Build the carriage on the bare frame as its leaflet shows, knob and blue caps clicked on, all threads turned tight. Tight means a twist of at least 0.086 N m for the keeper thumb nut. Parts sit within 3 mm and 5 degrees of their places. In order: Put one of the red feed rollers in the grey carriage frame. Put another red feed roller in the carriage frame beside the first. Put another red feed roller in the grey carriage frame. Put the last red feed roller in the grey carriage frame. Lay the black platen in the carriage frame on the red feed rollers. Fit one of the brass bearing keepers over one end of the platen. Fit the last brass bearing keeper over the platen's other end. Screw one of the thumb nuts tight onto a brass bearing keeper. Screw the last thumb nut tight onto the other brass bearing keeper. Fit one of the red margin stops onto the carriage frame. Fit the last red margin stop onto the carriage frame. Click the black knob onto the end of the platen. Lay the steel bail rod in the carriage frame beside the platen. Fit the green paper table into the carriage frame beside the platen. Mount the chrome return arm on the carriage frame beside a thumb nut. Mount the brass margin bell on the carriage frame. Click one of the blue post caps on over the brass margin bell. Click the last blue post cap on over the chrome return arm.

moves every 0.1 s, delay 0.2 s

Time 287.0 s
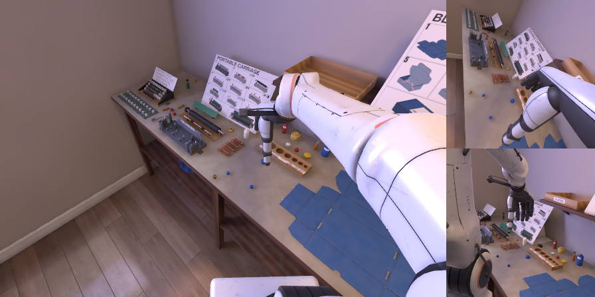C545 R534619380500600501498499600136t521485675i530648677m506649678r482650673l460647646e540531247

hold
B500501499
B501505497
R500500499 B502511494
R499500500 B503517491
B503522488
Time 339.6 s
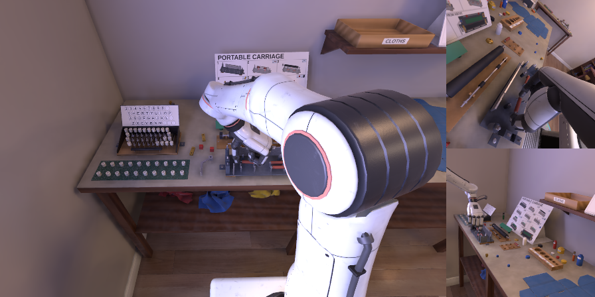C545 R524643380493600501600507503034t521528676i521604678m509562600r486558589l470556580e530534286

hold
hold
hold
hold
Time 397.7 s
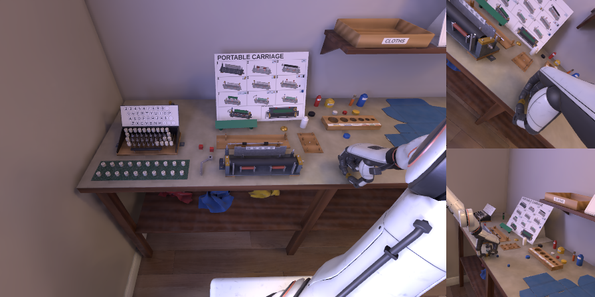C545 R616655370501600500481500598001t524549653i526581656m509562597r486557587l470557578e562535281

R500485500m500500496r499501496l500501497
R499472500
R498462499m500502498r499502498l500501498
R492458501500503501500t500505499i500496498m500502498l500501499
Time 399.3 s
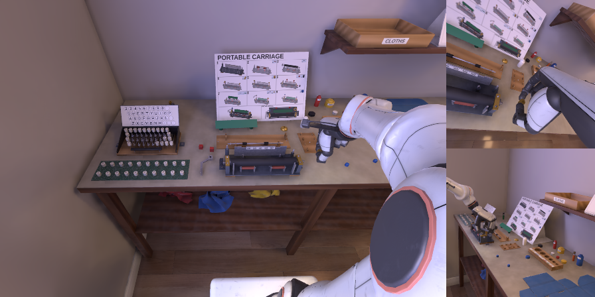C545 R583632379501600501532499595001t524550654i526581657m509564589r486561580l469559572e538530257

R475508506500512500500
R483506504500508500500
R494502502
hold
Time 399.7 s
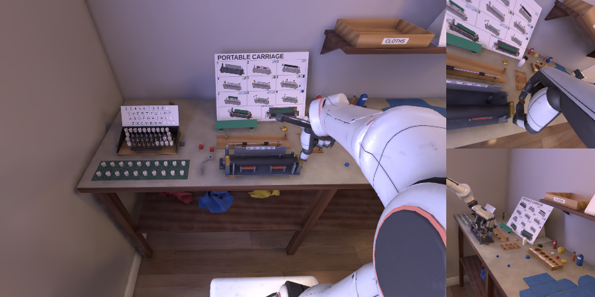C545 R571634382500600501550499587001t524550654i526581657m509564589r486561580l469559572e539530257

Rt501506498i501492497
Rt501503499i501495498
hold
hold
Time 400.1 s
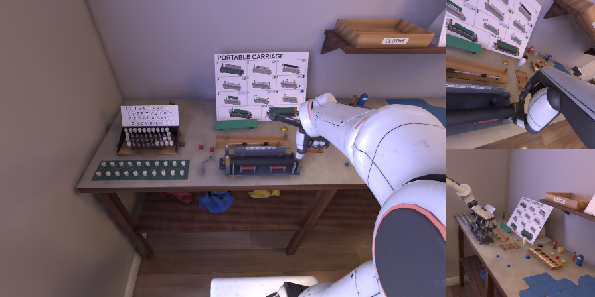C545 R570635382501600501551499586001t524550654i526581657m509564589r486561580l469559572e539530257

R501499499
hold
hold
R500504500
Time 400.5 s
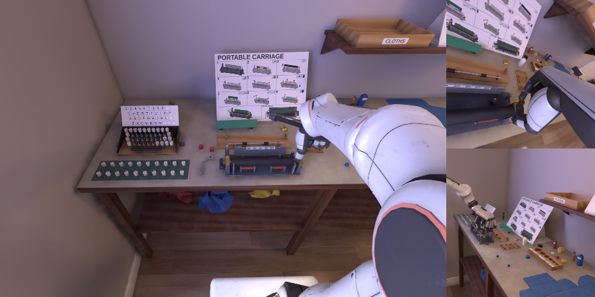C545 R571635382500600501551499586002t525549654i526581657m509564589r486561580l469559572e539530257

R499508501501500500500
R499509500
R500506499
R500503499
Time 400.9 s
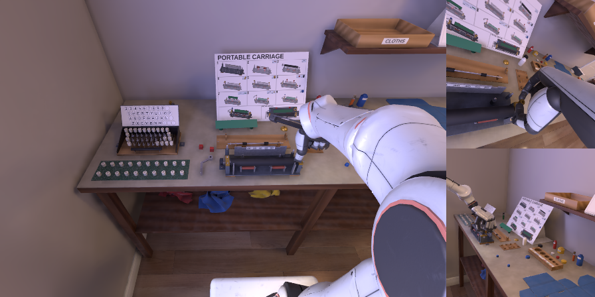C545 R570636382500600501551499586002t525549654i526581657m509564589r486561580l469559572e539530258

hold
Rt500506498
Rt500507497i501494497
R501500500500502500500t500509497i501493497
R501501499499511501500i501492496
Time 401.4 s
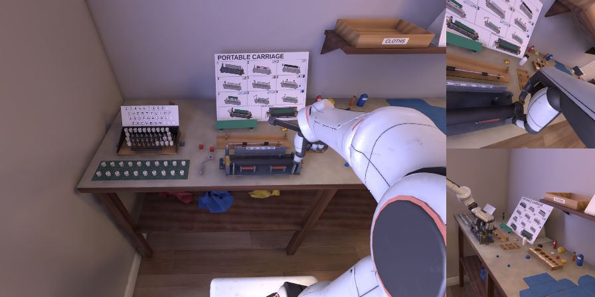C545 R570638382500600501551499586002t525549654i526580657m509564589r486561580l469559572e540530259

R501501499499521501500t501510496i502491496
R501501498500530500500t501510496
R501500498500536499500
R501500498499540500500
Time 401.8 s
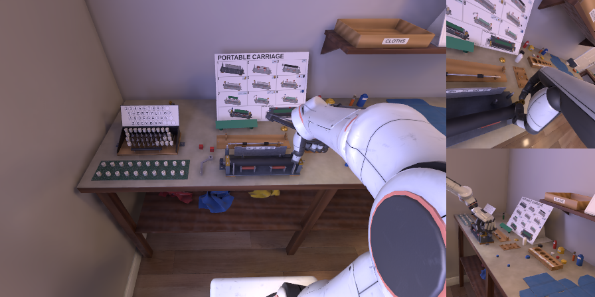C545 R570638382499600501564500577002t525549654i526580656m509564589r486561580l469559572e540530260

R500501499499542500500
R500501498499537500500
R500500498499527500500
R500499498499515500500
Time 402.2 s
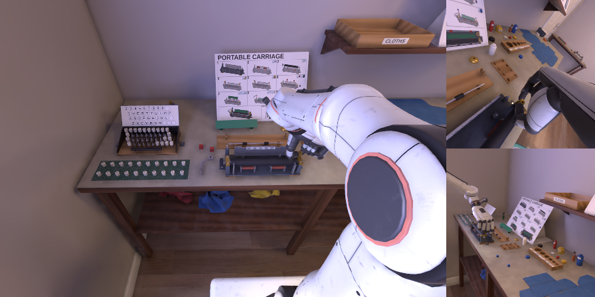C545 R570638382500600502598500522001t525549654i527580656m509564589r486561580l469559572e540531276

R501498499499506500500
R501497499
hold
hold
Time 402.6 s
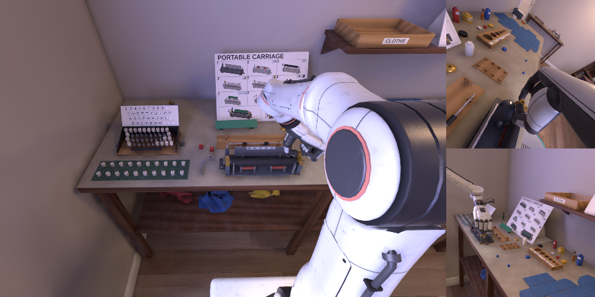C545 R570638381500600502600500502002t525549655i527580656m509564589r486561580l469559572e539532280

Ri501492496
Rt500505498i500496498
R500499499t500499500i501500500
Ri500501500
R501498500t500498500i500501500
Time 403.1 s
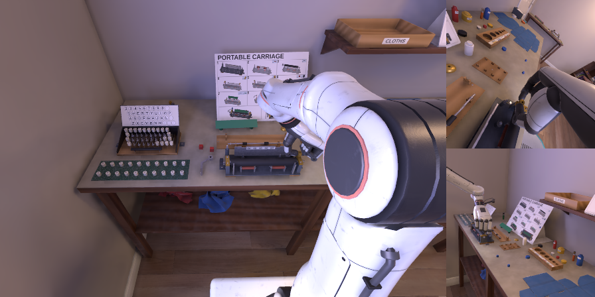C545 R570638381500600501600500502002t525549655i526580657m509564589r486561580l469559572e539532280

R505496504t500498500i499502500
R509495507t500497499i500503499
R511496507t501498499i500503500
R512498505i500502500
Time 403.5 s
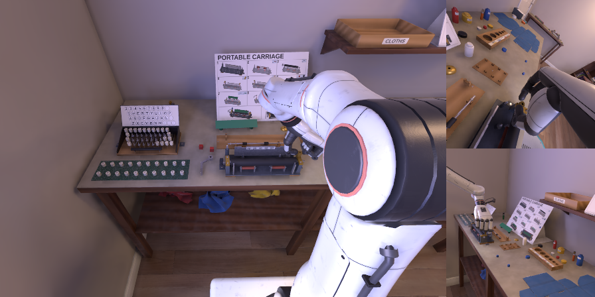C545 R571637383500600501600500502008t524544656i526582657m509564589r486561580l469559572e540532281

R513499500
R512500495
R510500491t498504499
R507501487t496504499
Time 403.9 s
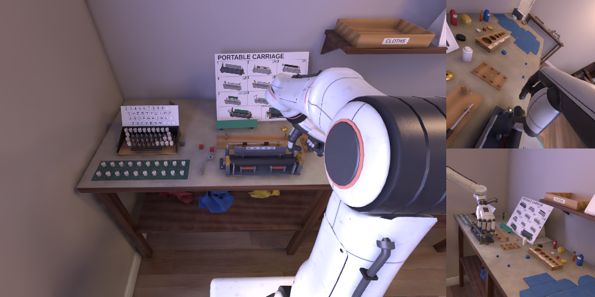C545 R576636384500600501600500502012t527541655i526585657m509564589r486561580l469559572e540533282

R502502484t494504499r501500500l499500500
R497504483t492502500
R492504487t493498501
R489504491t495496503r499500500l501500500
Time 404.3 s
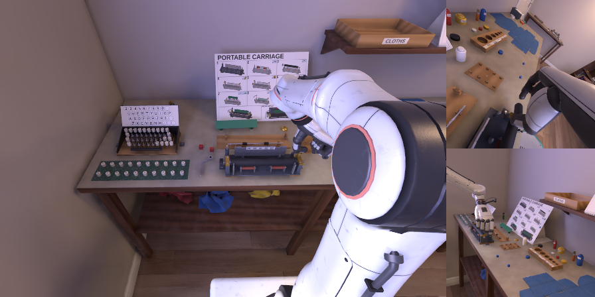C545 R578635381499600502600501502005t527548652i526585657m509564589r486561580l468559572e541532279

R488503497t497494503
R488501502t499494503
R490501507t501494503
R493501510t503496502
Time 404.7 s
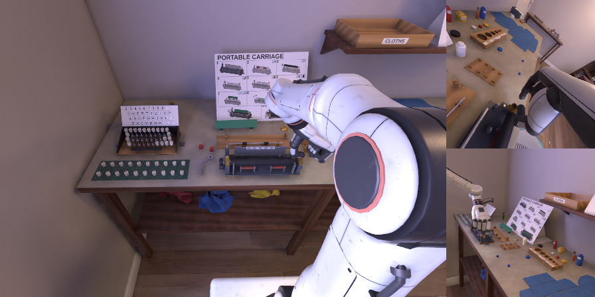C545 R574636378500600502600500502007t520546653i526585657m509564589r486561580l468559572e540531277

R499500511t503498501
R504500511t503500500
R508500508
R510499504t502502499
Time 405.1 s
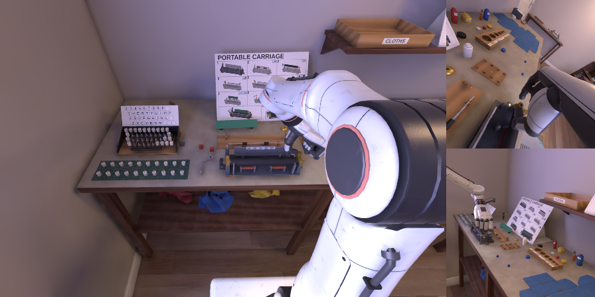C545 R572636383500600501600500502013t523540656i526585657m509564589r486561580l468559572e540532280

R512499500t501503499
R512500496t501505498
R510500491t499505498
R507500487t497505498
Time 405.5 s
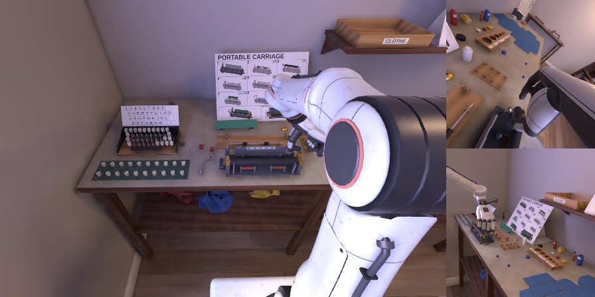C545 R576636384500600501600500502013t528540656i526585657m509564589r486561580l468559572e541533282

R502501484t494504499
R498503482t492503500
R493504485t491500501
R489504491t493497503
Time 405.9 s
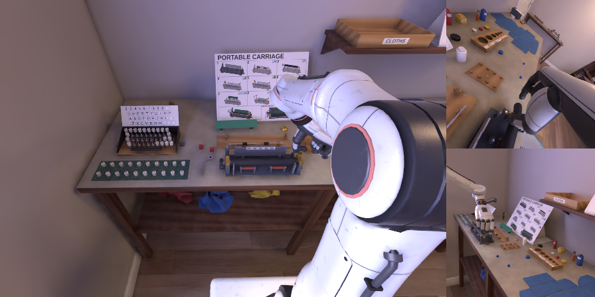C545 R578635381500600501600500501005t529548652i526585657m509564589r486561580l468559572e541532279

R487504497t496495503
R487502502t499494503
R490501507t501493503
R494500510t503495502
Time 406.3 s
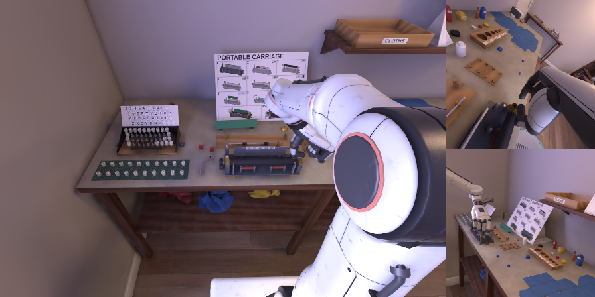C545 R574636378500600501600500502006t520547654i526585657m509564589r486561580l468559572e540532277

R499500511
R503500511t503499500
R508500508t503501499
R511499504
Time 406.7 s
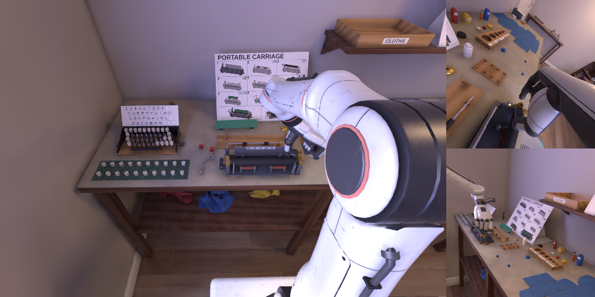C545 R572637383500600501600500502013t522541656i526585657m509564589r486561580l468559572e540532280

R512499500t502503499
R512499496t500504498
R509500491t499505498
R506500487t497505498
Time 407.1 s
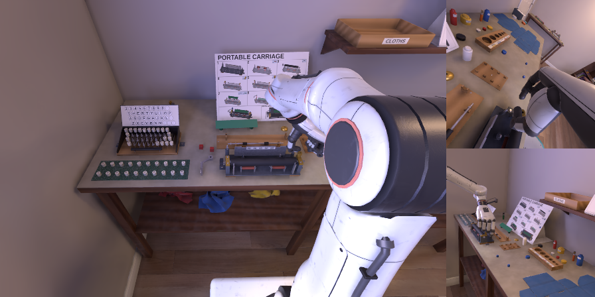C545 R577636384500600501600500502013t528540656i526585657m509564589r486561580l468559572e541533282

R502501484t494505499
R498502482t492504499
R493504485t491500501
R489504491t494497502
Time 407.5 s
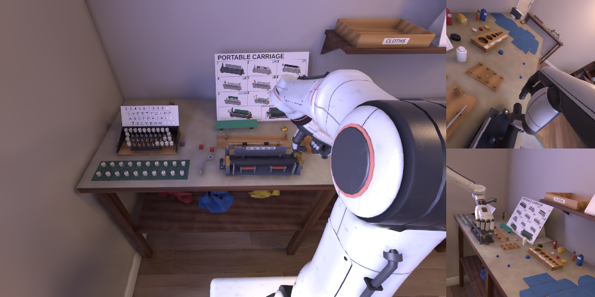C545 R578636380499600501600501501005t527549652i526585657m509564589r486561580l468559572e541532278

R488504497t495495503
R487502502t498493504
R489501507t500493504
R493501510t503494503
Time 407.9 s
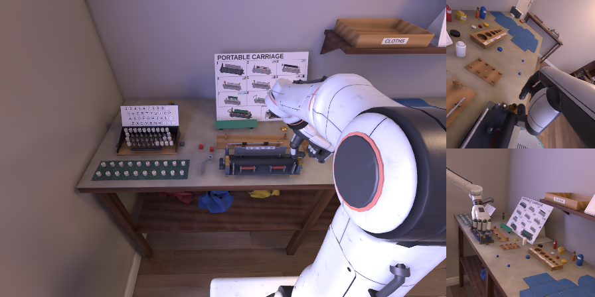C545 R573636379500600501600500502006t519547653i526585657m509564589r486561580l468559572e540532277

R499500511t503497501
R504500510t504499500
R508500508
R510499505t503502499
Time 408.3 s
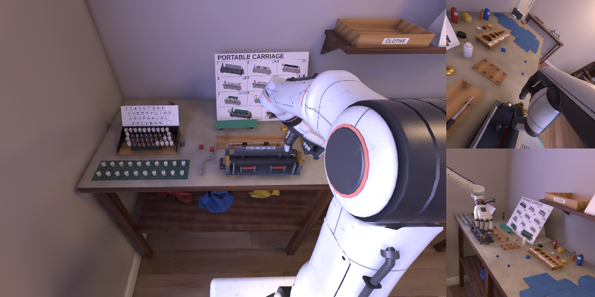C545 R572637383500600501600500502013t523540656i526585657m509564589r486561580l468559572e540533282

R512499500
R512499495t501504498
R510500491t499505498
R506500487t497505498
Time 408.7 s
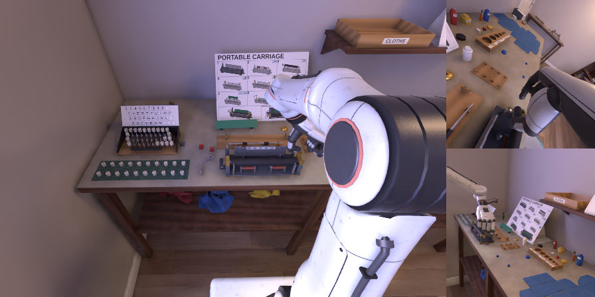C545 R576637384500600501600500502014t528540656i526585657m509564589r486561580l468559572e541533282

R502502484t494505499
R498503483
R493504485t491500501
R488504490t492496503
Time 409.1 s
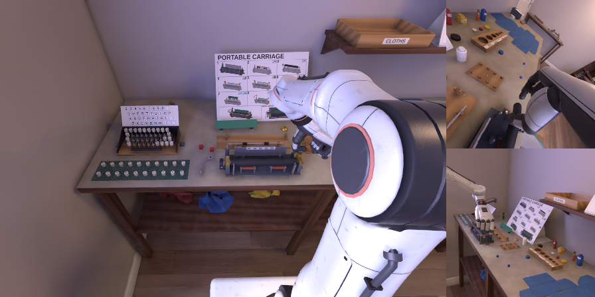C545 R578636381500600502600500501005t530548652i526585657m509564589r486561580l468559572e541532280

R487504496t494494503
R487502502t497493504
R490501507t500493503
R494500510t502496502
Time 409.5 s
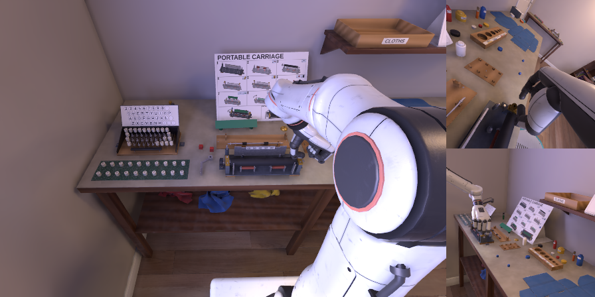C545 R574637378500600501600500502007t520546654i526585657m509564589r486561580l468559572e540532277

R499500511t503498500
R503500510t504500500
R508500508t504501499
R511499505t503502499
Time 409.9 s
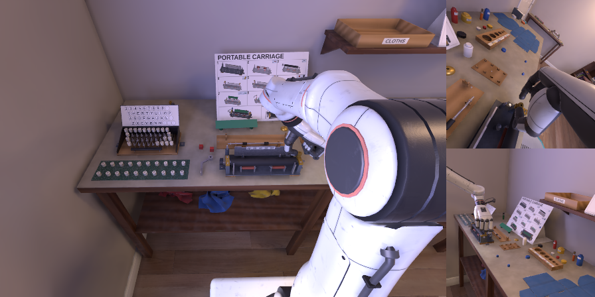C545 R572637383500600501600500502013t522540656i526585657m509564589r486561580l468559572e540532281

R512499500r501500500
R511499495t500504498
R510499490t499505498
R507500487r499500500
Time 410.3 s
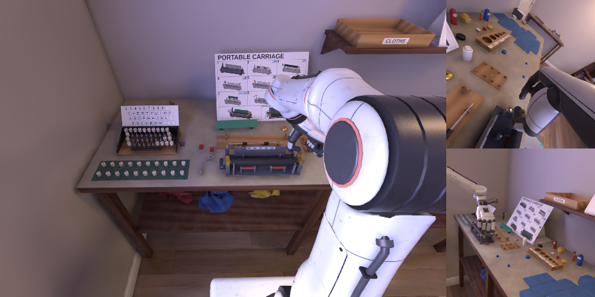C545 R576637384500600501600500502014t527540656i526585657m509564589r486561580l468559572e540533283

R502502484t494505499
R497503483
R493504486t491499502
R490504491t494496503
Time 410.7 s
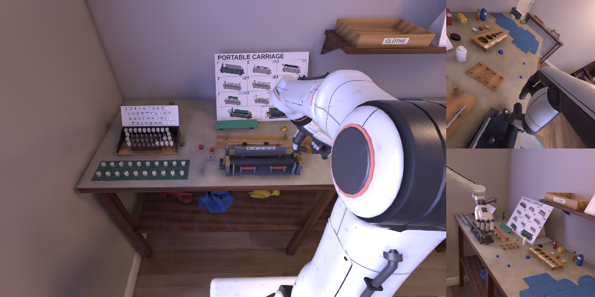C545 R578636381499600502600501502005t529548652i526585657m509564589r486561580l468559572e541532280

R492504494t495494503
Rt498493503
Rt500494503
Rt502496502
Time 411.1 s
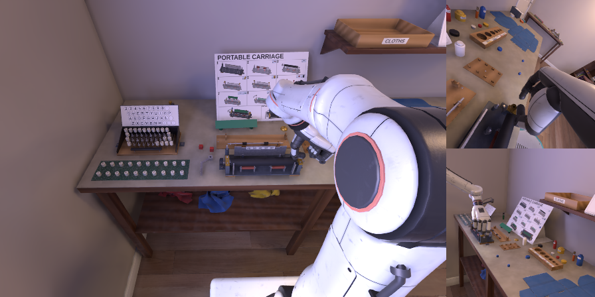C545 R575637378500600501600500502007t521546654i526585657m509564589r486561580l468559572e540531276

R499499500t503498501
R495499501t503499500
R491499504t503500499
R491499508t503501499
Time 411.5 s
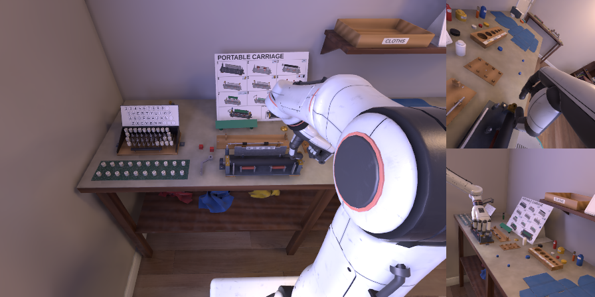C545 R574637378500600501600500502012t522541656i526585657m509564589r486561580l468559572e540532277

R495500510t503501499
R500500510t502502499
R504500510
R508499508t501502499
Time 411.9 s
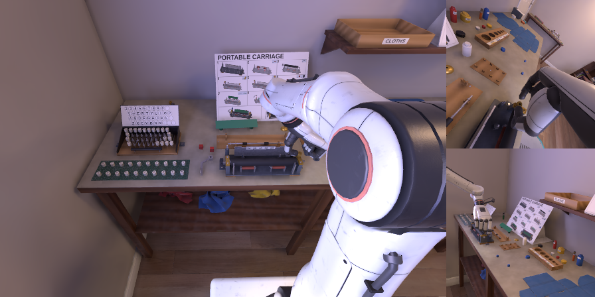C545 R572637382500600501600500502012t525541655i526585657m509564589r486561580l468559572e540532281

R511499505t500503500
R512499500
R511500495
R509500490t498503499
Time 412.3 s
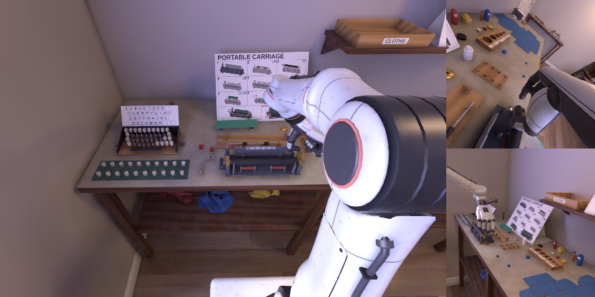C545 R575637385500600501600500502011t527542655i526585657m509564589r486561580l468559572e540533283

R507501487t496503499
R502502484t493504499
R498503483t491502500
R493504486t491498501
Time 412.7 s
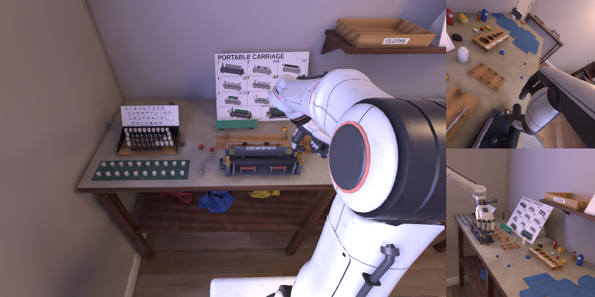C545 R578636382500600501600500502008t531545654i526585657m509564589r486561580l468559572e541532281

R489504491t494495502
R487503497
R487501502t499494503
R490500507t501495502
